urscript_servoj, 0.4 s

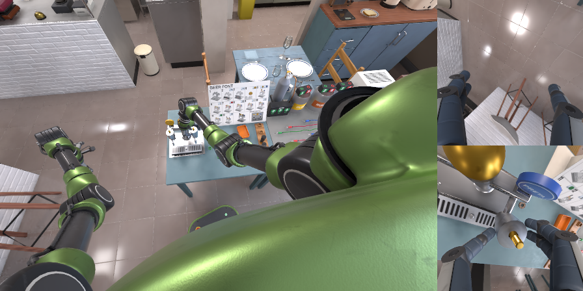R joints -9 30 55 24 -86 86, 636 -129 964, 6 -28 -96, 18 -94 28, 49, tips 0 -34 145, 12 33 147, -12 33 147. L joints 18 36 57 -13 -103 -16, 689 442 1044, 45 16 -88, -89 4 -45, 126, tips 0 75 145, 12 -74 147, -12 -74 147. Torso joints 831. Base. Head -27 63. Camera 93 -27 1816, 40 -20 -89, -45 -89 0
servoj([-0.1554, 0.5252, 0.9593, 0.4114, -1.4982, 1.4971]) # right
rq_move(155) # right
set_thumb([0.000, -0.034, 0.145]) # right
set_index([0.012, 0.033, 0.147]) # right
set_middle([-0.012, 0.033, 0.147]) # right
servoj([0.3098, 0.6307, 0.9988, -0.2202, -1.7991, -0.2832]) # left
rq_move(0) # left
set_thumb([0.000, 0.075, 0.145]) # left
set_index([0.012, -0.074, 0.147]) # left
set_middle([-0.012, -0.074, 0.147]) # left
set_torso([0.831])
set_base([0.000, 0.000, 0.0000])
set_head([-0.4643, 1.0998])

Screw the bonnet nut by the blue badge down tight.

servoj([-0.1556, 0.5376, 0.9386, 0.2176, -1.8190, 0.5573]) # right
set_thumb([0.000, -0.034, 0.146]) # right
set_base([0.000, 0.000, -0.0001])
set_head([-0.4672, 1.0998])
